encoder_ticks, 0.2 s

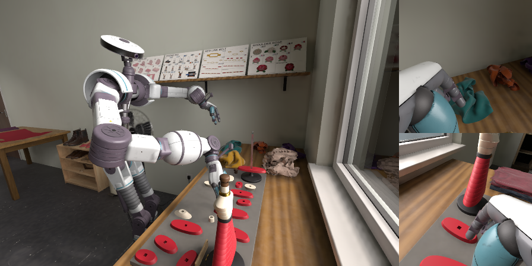R joints 65 56 -79 107 -149 102 -22, 645 -405 902, 38 -6 -92, -15 -99 0, 45, tips 21 13 153, 22 102 154, 9 55 93. L joints 90 55 -87 133 46 -115 154, 573 244 1123, 38 -9 -92, -24 -97 0, 43, tips 22 -14 153, 22 -101 155, 9 -54 93. Torso joints 555. Base. Camera 639 -1113 1378, -14 96 -25, 99 14 -4
2789,2685,1149,3260,350,3208,1792,45,21,13,153,22,102,154,9,55,93,3078,2671,1062,3564,2576,744,3795,43,22,-14,153,22,-101,155,9,-54,93,555,0,0,2048

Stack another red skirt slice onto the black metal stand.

2807,2648,1104,3208,364,3199,1839,45,21,14,153,22,102,154,9,55,93,3077,2671,1062,3564,2577,744,3795,43,22,-14,153,22,-101,155,9,-55,92,555,0,0,2048
